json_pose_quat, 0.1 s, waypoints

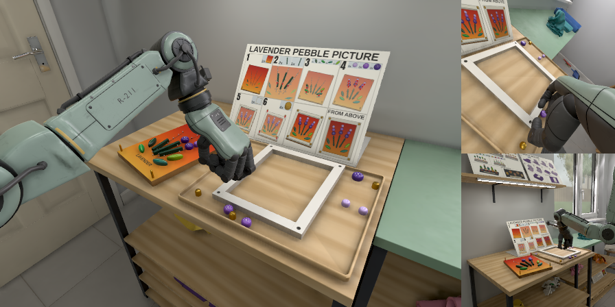R 473 -167 72, 3 23 -97, -8 -97 -23, 13, tips 22 33 128, 24 79 131, 8 53 90, -13 48 79. Base. Camera 50 -395 416, 77 37 -52, 40 -91 -6
{"arm": {"position": [0.473, -0.167, 0.072], "rotation": [0.116, -0.992, 0.042, -0.009], "gripper": 0.013, "thumb": [0.022, 0.033, 0.128], "index": [0.024, 0.079, 0.131], "middle": [0.008, 0.053, 0.090], "ring": [-0.013, 0.048, 0.079]}, "base": [0.000, 0.000, 0.000]}

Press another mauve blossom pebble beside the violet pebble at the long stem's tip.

{"arm": {"position": [0.424, -0.217, 0.061], "rotation": [0.112, -0.993, 0.043, -0.007], "gripper": 0.014, "middle": [0.008, 0.053, 0.089], "ring": [-0.013, 0.049, 0.079]}, "base": [0.000, 0.000, 0.001]}
